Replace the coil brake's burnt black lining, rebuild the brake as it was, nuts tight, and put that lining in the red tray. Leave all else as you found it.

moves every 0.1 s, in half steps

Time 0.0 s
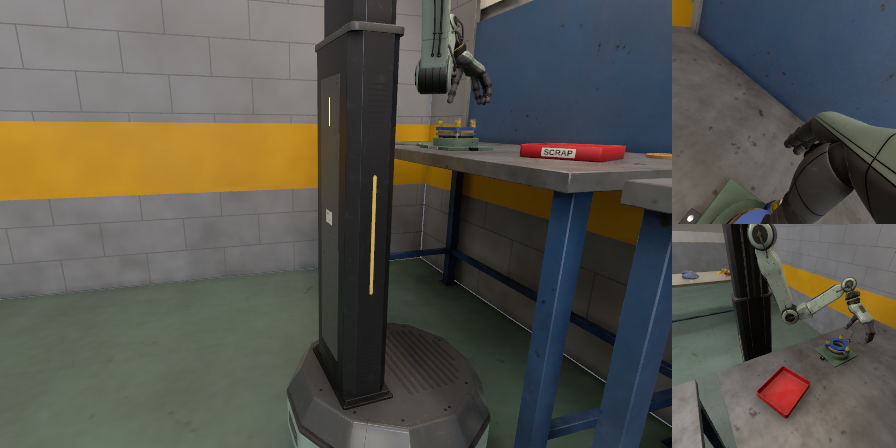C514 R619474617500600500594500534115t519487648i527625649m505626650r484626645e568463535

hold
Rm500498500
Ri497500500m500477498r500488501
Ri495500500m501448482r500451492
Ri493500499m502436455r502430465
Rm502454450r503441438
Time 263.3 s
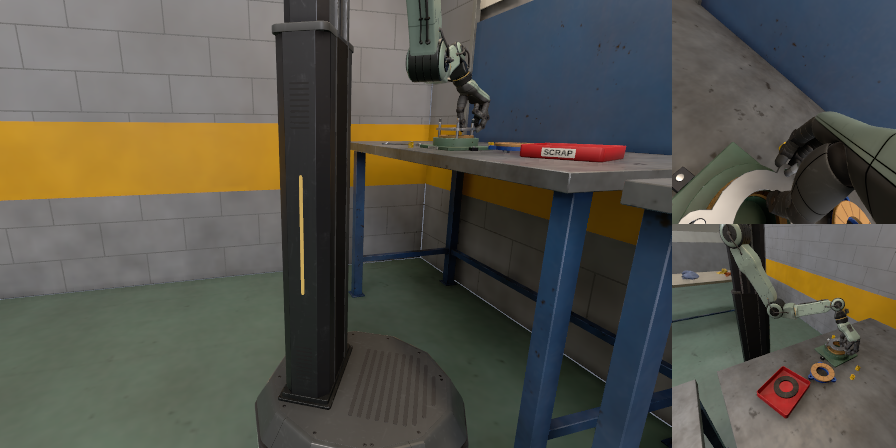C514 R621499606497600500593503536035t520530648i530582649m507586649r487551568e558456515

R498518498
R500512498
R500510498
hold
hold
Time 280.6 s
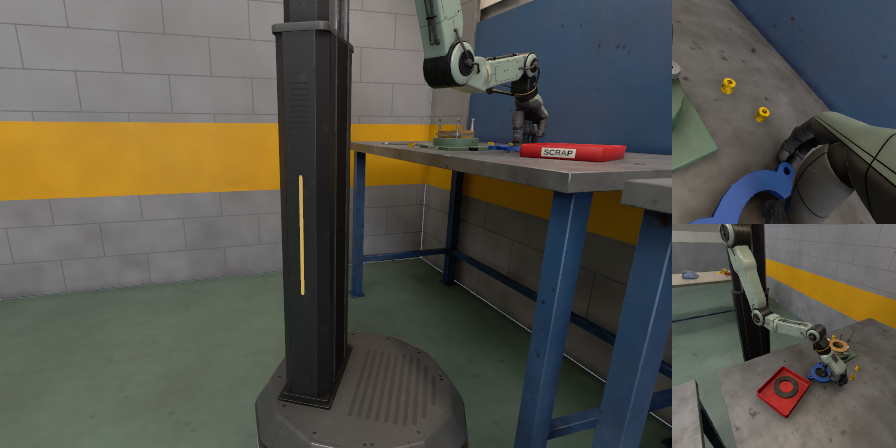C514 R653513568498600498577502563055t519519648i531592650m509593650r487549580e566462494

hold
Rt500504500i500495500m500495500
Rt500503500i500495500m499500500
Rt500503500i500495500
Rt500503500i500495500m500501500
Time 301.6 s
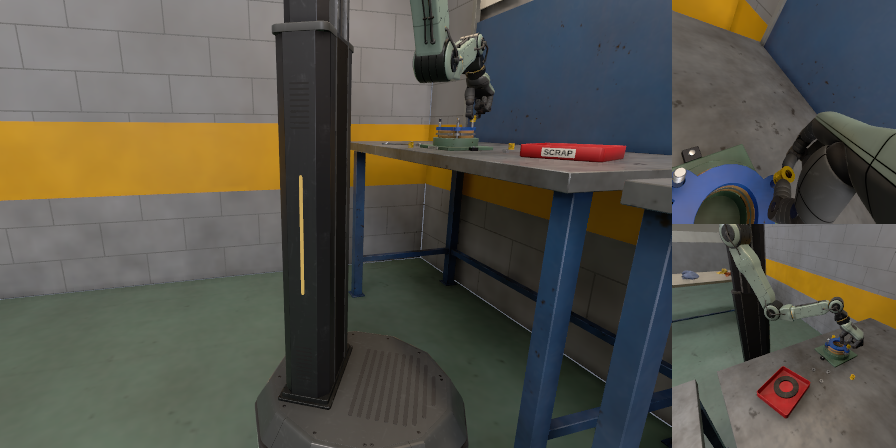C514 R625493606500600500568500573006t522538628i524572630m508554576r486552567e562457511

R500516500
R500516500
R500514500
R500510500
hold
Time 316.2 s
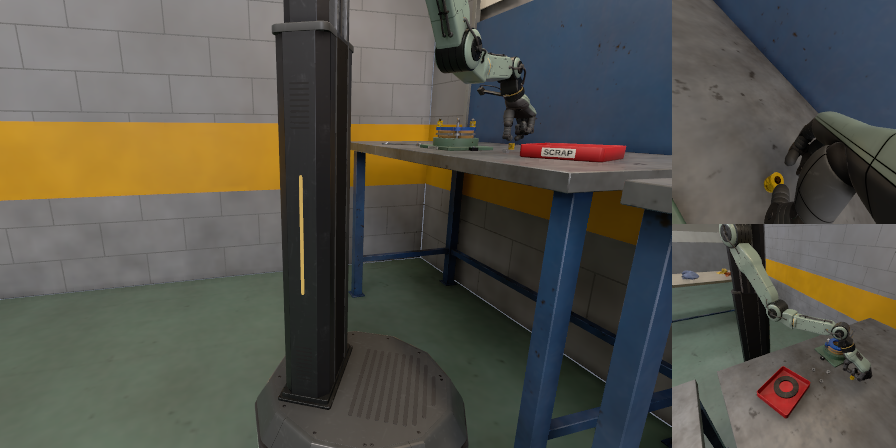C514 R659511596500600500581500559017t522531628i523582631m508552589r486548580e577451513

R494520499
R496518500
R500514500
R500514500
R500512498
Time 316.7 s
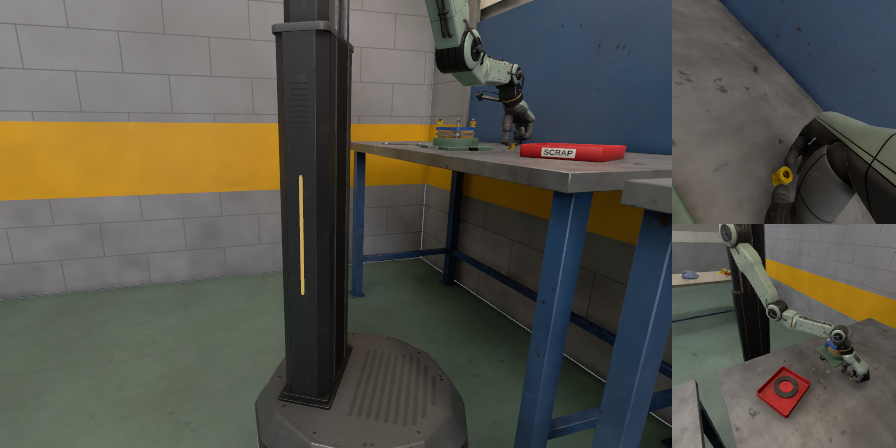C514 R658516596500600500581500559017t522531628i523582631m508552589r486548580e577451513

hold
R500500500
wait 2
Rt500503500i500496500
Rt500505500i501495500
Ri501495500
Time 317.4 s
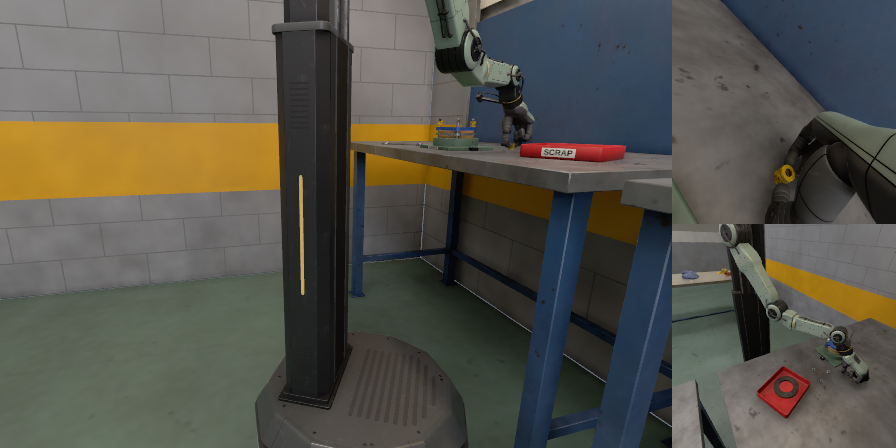C514 R658517596500600500581500559013t522533628i523579631m508552589r486548580e577451513

Ri501495500
Ri500495500
Rt500501500i500495500
Rt500499500i500499500
Rt500501499i500498498m500500499r500500499
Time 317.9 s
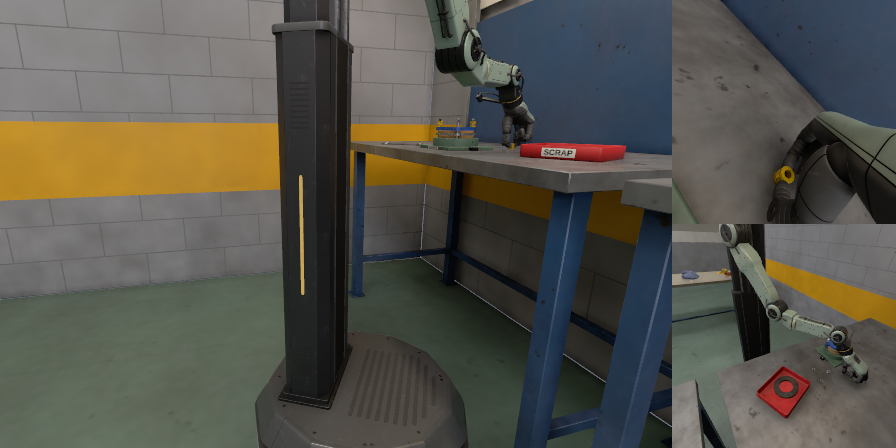C514 R658517596500600500581500559008t522536629i524573631m508552589r486548580e577451513

Rt501504498i501496497m500500496r500500497
Rt501507497i501494497r500500496
R500496500m500500496
R500488500t500506498i501493498m500500496r500500497
R500480500m500500496r500500497
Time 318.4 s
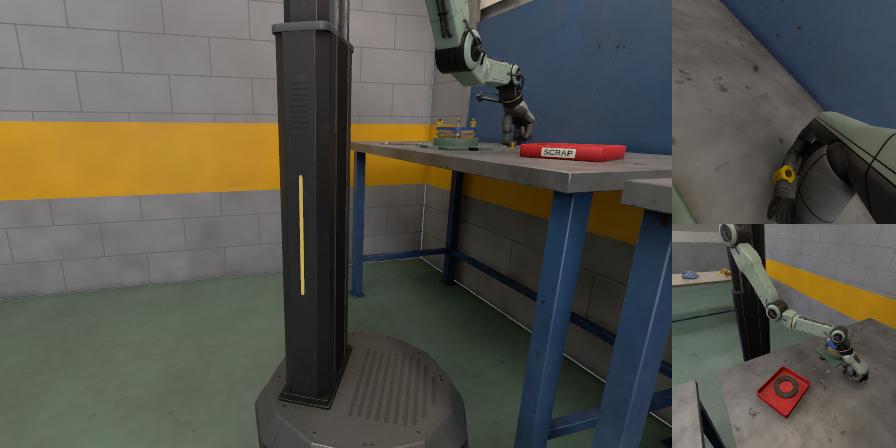C514 R658516596500600500581500559006t522537627i524572630m508553584r487548575e577451513

R498476498500498500500m500500496r500500497
R492468497500496500500t501506498m500500496r500501497
R481456496500496500500m500500496r500501497
R463450492500494500500
R438450487498492500500m500501497r500501497
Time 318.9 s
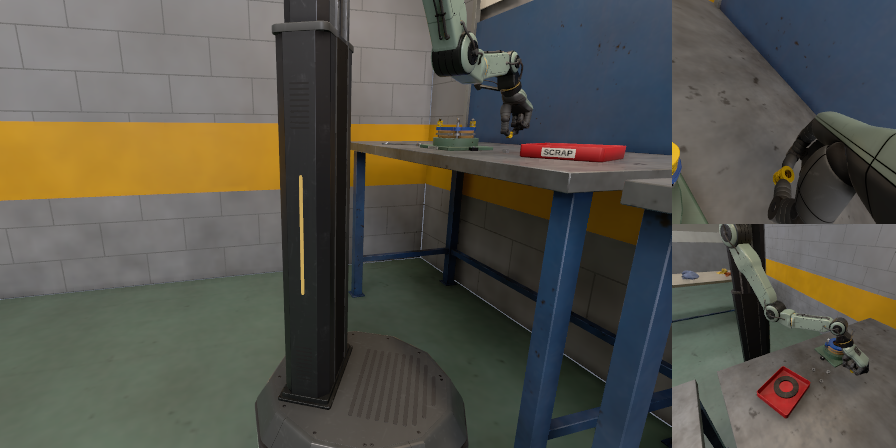C514 R655507595501600500579499561006t522537628i524572631m508553578r486549571e573454510

R420452485498490500500
R409452482500490502500
R405454481500490502500r500502499
R405454483498490502500
R407454482498490502500
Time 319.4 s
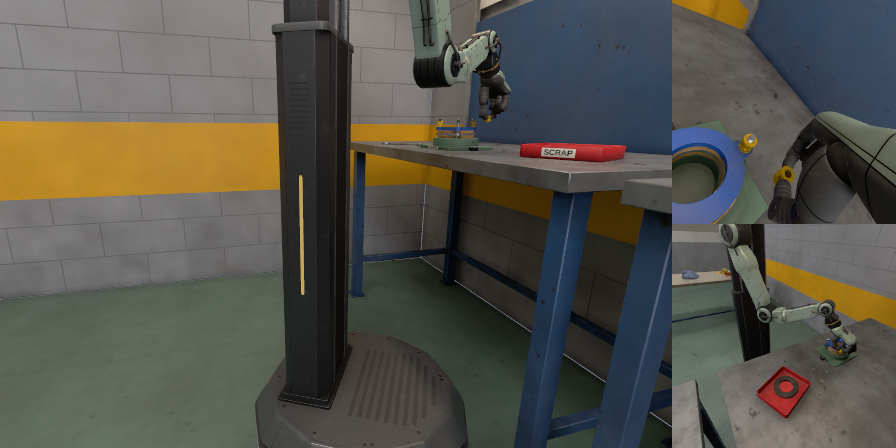C514 R629492590501600501573499569006t522537628i524572631m508554576r486552568e560462501

R407454482498490502500
R411460482498492502500
R418470483498492502500
R436492489498492502500
R463518494498492502500
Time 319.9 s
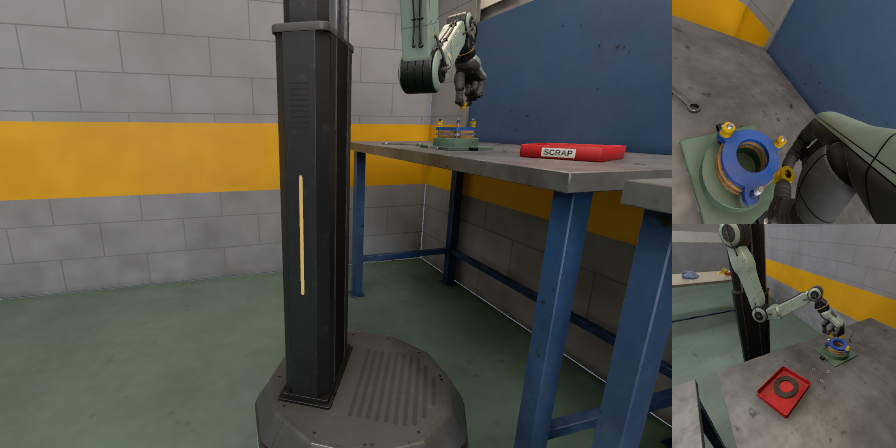C514 R607483585501600500567499574006t522537628i524572631m508554576r486552568e550466494

R484532498498494502500
R496528500
R498518500
hold
hold
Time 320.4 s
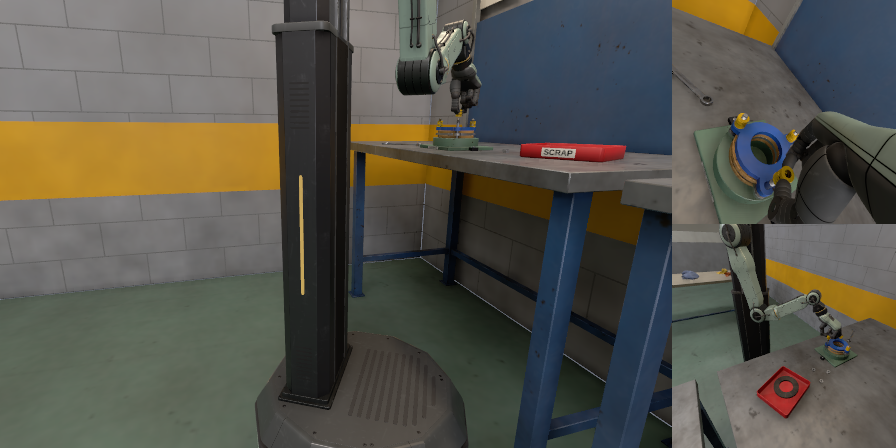C514 R605489585500600499565500576006t522537628i524572631m508554576r486552568e548467492

hold
R502500500
hold
hold
R500500500
R500502500502500502500
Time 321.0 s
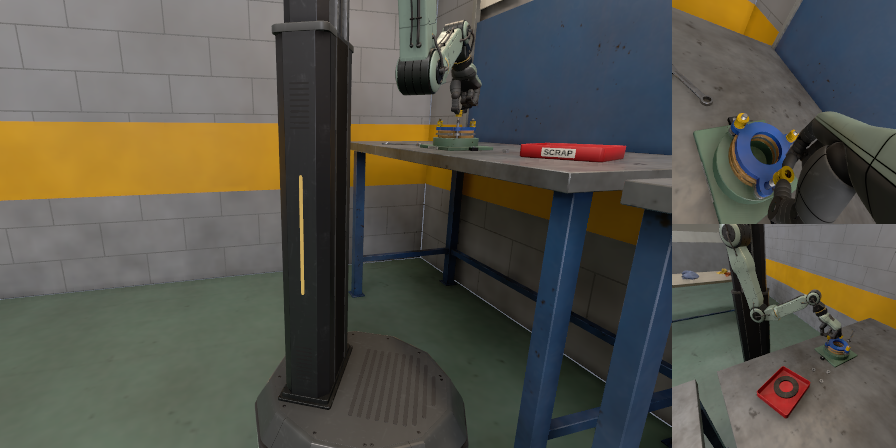C514 R605489585500600500565500576006t522537628i524572631m508554576r486552568e548467492

R502504500
R502506500500500500500
R500506500
R498508500
R500508500
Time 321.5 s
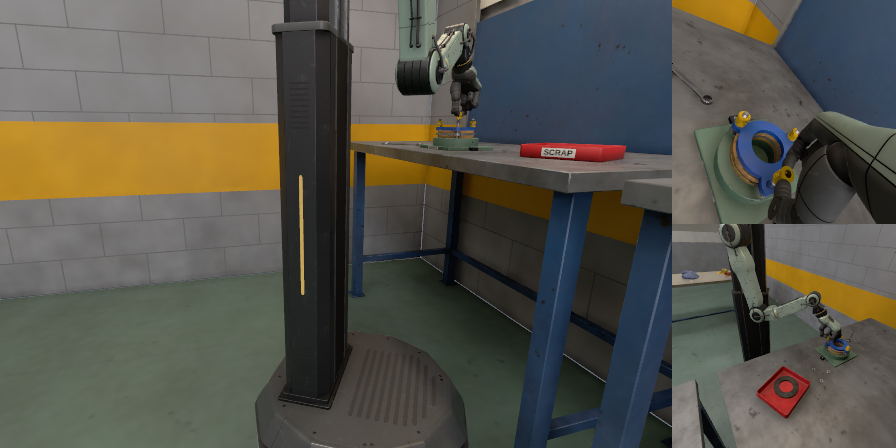C514 R605491585500600500565500576006t522537628i524572631m508554576r486552568e548467491

R500506500
hold
hold
hold
R500504500
R500508500
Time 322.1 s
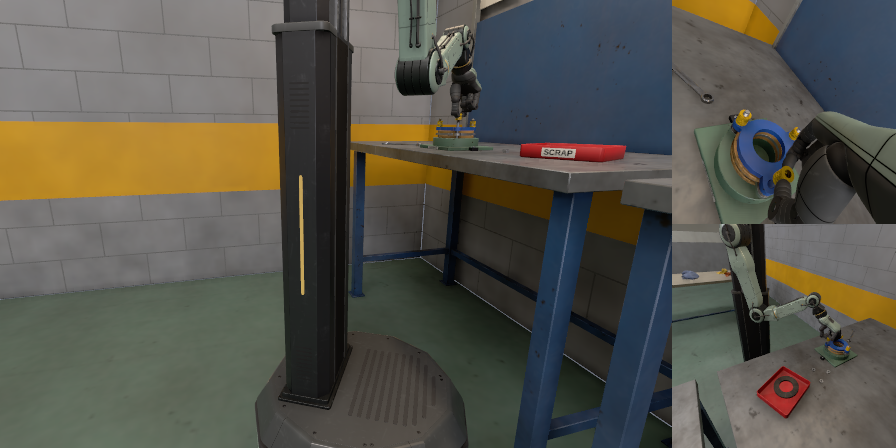C514 R605492585500600500565500576006t522537628i524572631m508554576r486552568e548467491

R500512498
R500516498
R500518500
R500516500
R500512500
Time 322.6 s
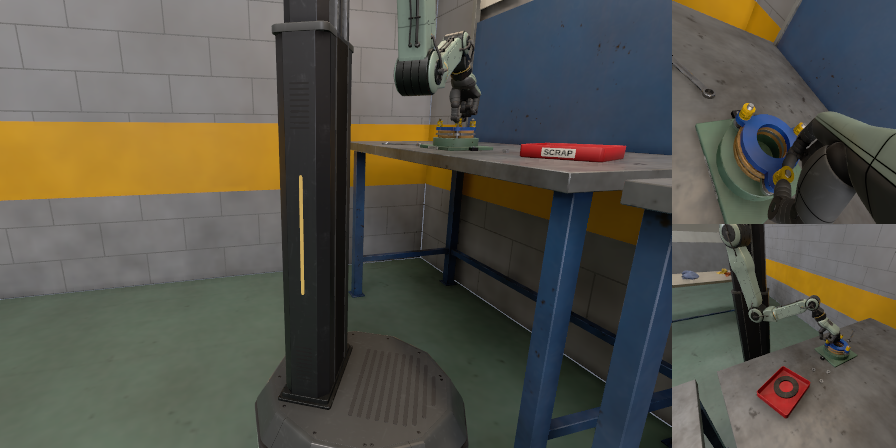C514 R605496585500600500565500576006t522537628i524572631m508554576r486552568e547467489

R500510500
hold
hold
hold
Rt501503499i501496498
Rt500500499i500499500
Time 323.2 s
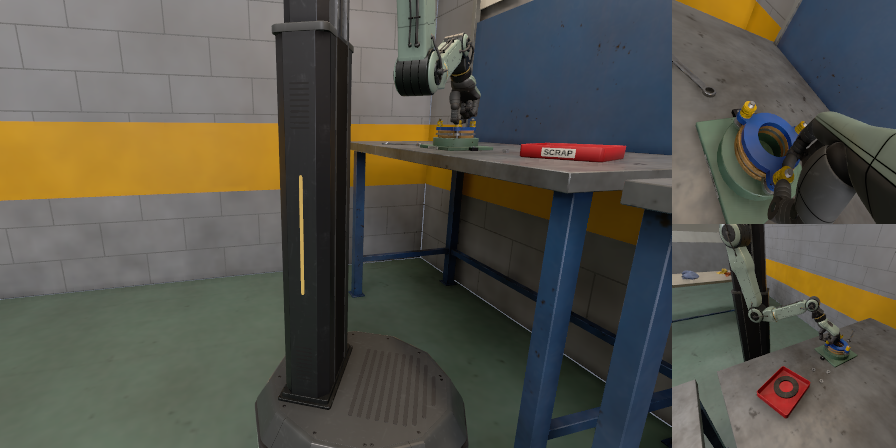C514 R605497585500600500565500576006t522537628i524572631m508554576r486552568e547467489

Rt500499500i500501500
hold
Rt500499500i500501499
Rt500498500
Rt500494501i499505499m500500501r500500501
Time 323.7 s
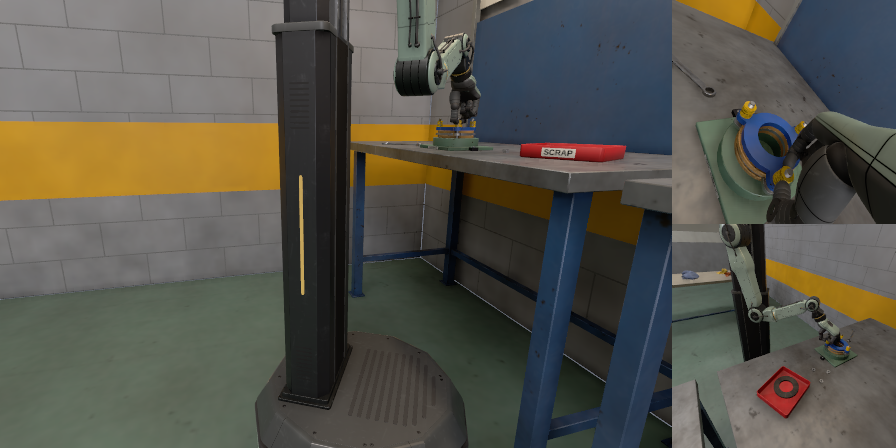C514 R605497585500600500565500576010t522535628i524574630m508554576r486552568e547467489

Rt500494500i499507500m500499506r500498505
Rt500497500m500500507r500497508
Rt500501500i500502500m500500507r500497508
R500494500t500503500m500500507r500499506
R500484500t500502500m500499506r500500504
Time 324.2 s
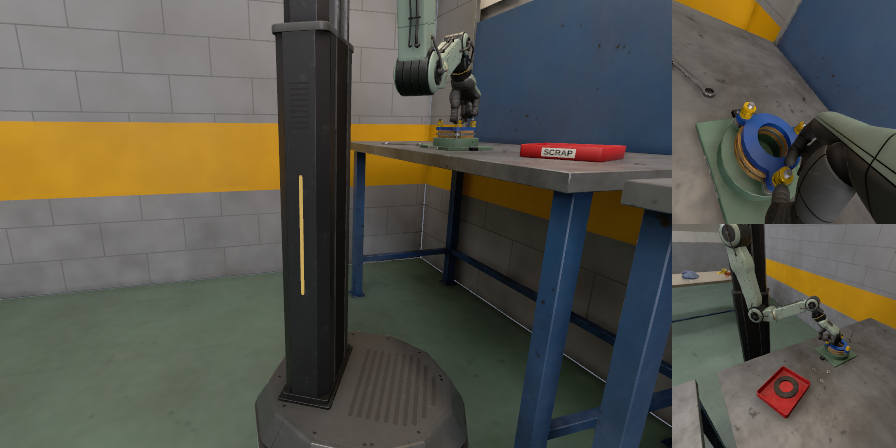C514 R605497585500600500565500576016t522532629i523580630m508553585r487549577e547467489

R500474500
R500472500m500500502
R500470498
R502466498
R515476494
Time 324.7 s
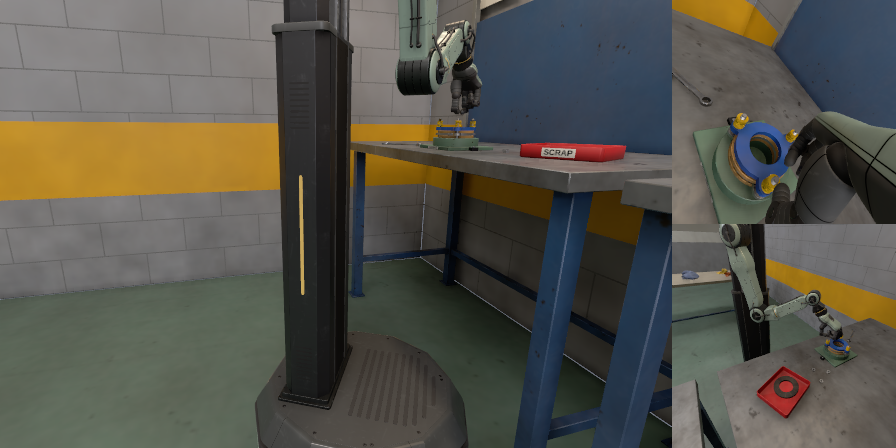C514 R605489585500600500565500576015t522533628i523580630m508552589r486549579e548467491

R535494486502500500500
R552520480
R562542475500500498500
R567552472
R569558470502500498500
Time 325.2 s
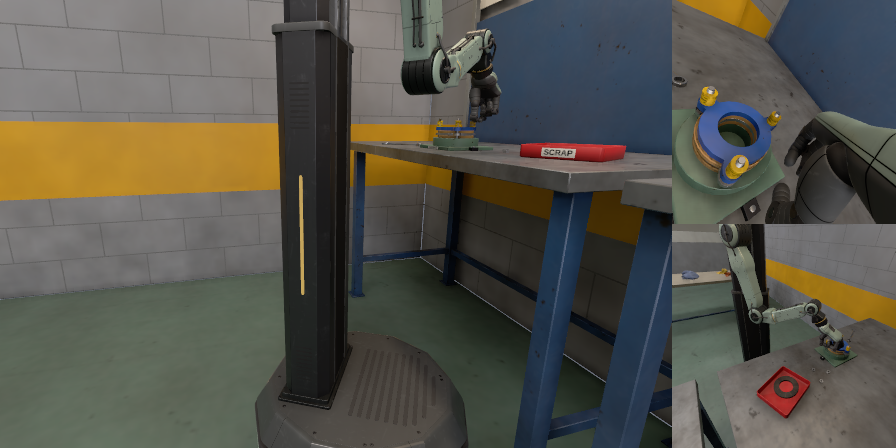C514 R619495579501600501565499576015t522533628i523580630m508553589r486549579e552467490

R571558472
R569558472502500498500
R562552475
R552544478502500498500
R542534481
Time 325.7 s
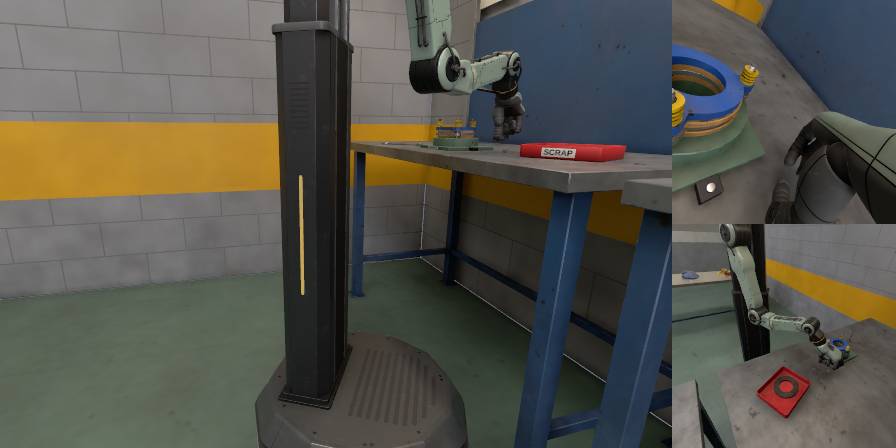C514 R638511572501600502565497576015t522533628i523580630m508553589r486549579e557466489

R533526486
R519516492
R508506497
hold
hold
hold
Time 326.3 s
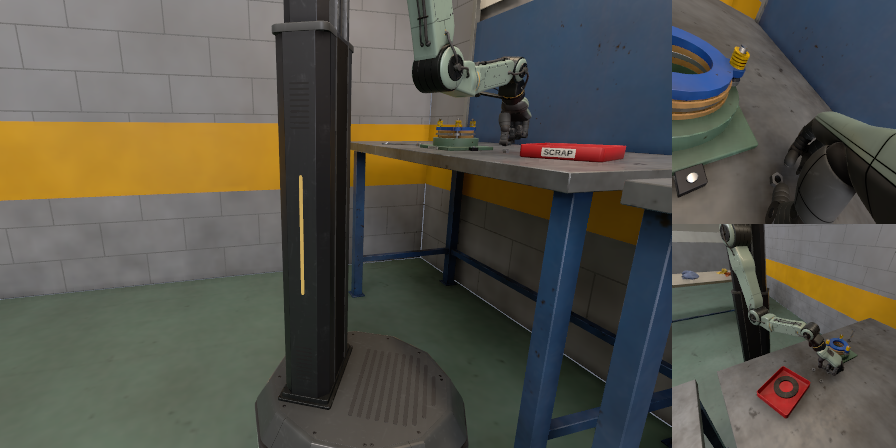C514 R642514570502600503565497576015t522533628i523580630m508553589r486549579e559465489

R498510500502502498500
R498522500
R498524500
R500518502
R500510500
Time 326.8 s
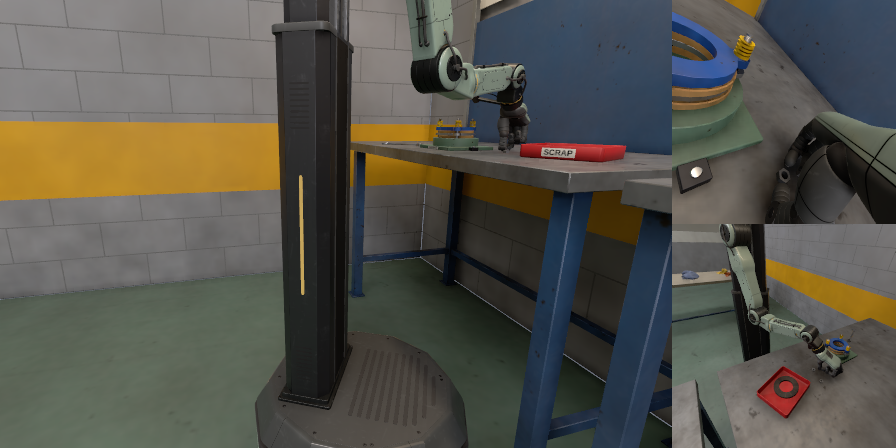C514 R642519570503600503565496576015t522533628i523580630m508553589r486549579e558466488

hold
Rt500500501
Rt500500501
Rt500501501i500499501
Rt500504500i500496500
R500504500i500495500
Rt500504500i500495500
Ri500495500
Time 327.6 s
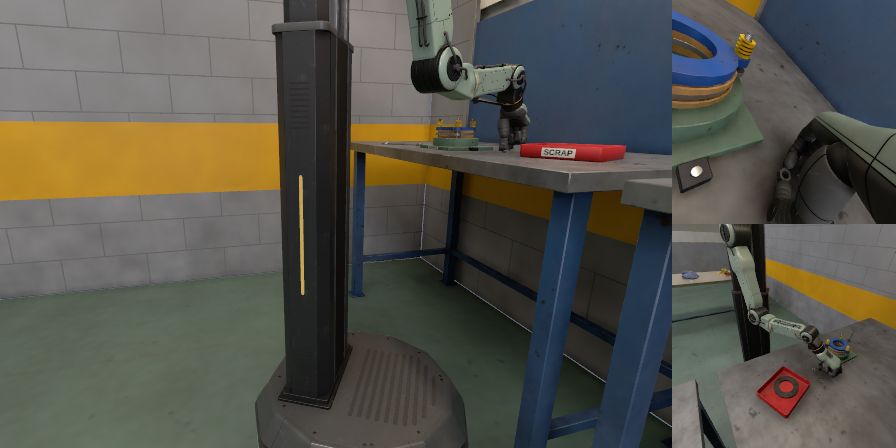C514 R642519570503600503565496576008t522537628i524575630m508553589r486549579e558466488

Ri500495500
Rt500502500i501495500
Rt500500501i500500501
Rt500500499i500499499
Rt501503498i501496498m500500496r500500497
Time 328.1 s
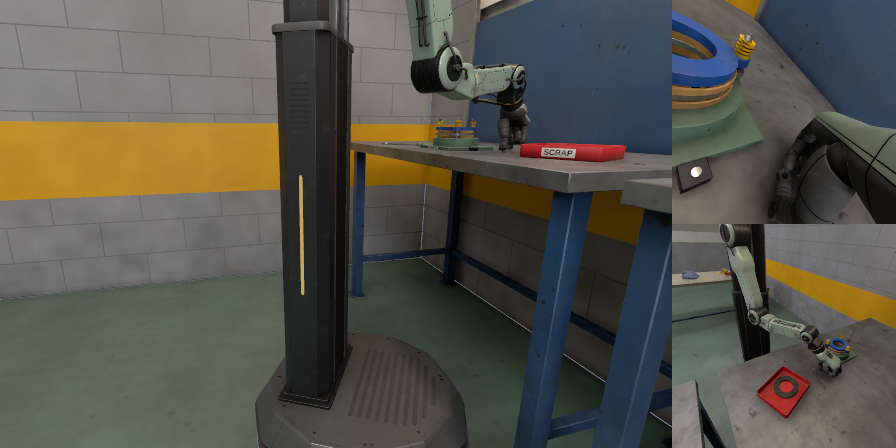C514 R642519570503600503565496576005t522538628i524572630m508553589r486549579e558466488

R500502500t501505498i501494497
R500494500t501505498m500500496r500500496
R500486500t501507498i501494498m500500496r500500497
R500480500500496500500m500500496r500500497
R498476502500492500500i501493498m500500496r500500497
